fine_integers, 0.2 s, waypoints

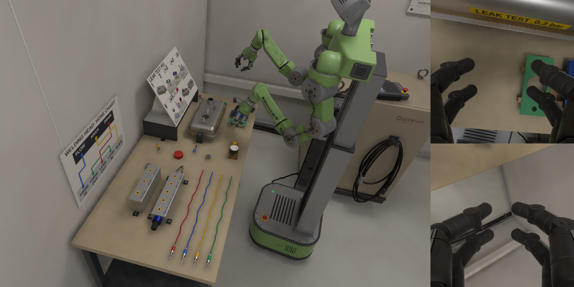R 562 -326 243, 42 -11 -90, 90 -10 43, 22, tips 18 -19 147, 18 19 146, -18 19 146, -18 -19 147. L 468 25 88, 45 3 -89, 23 -97 9, 65, tips 18 41 147, 18 -40 147, -18 -40 147, -18 40 147. Base. Camera 133 1408 1136, 23 -72 -66, -93 -36 7
56248,-32620,24274,20591,18183,3502,2179,1842,-1900,14661,1842,1879,14633,-1842,1879,14633,-1842,-1890,14656,46829,2487,8753,30016,3879,7136,6472,1842,4070,14705,1842,-4002,14684,-1842,-3999,14684,-1842,4002,14685,0,0,0

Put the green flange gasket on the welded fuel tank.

56234,-32627,24283,20593,18191,3501,2198,1842,-1914,14663,1842,1935,14681,-1842,1935,14681,-1842,-1932,14681,45600,-1781,5989,30567,1266,7246,6491,1842,4055,14704,1842,-4032,14686,-1842,-4032,14686,-1842,4035,14687,18,6,1
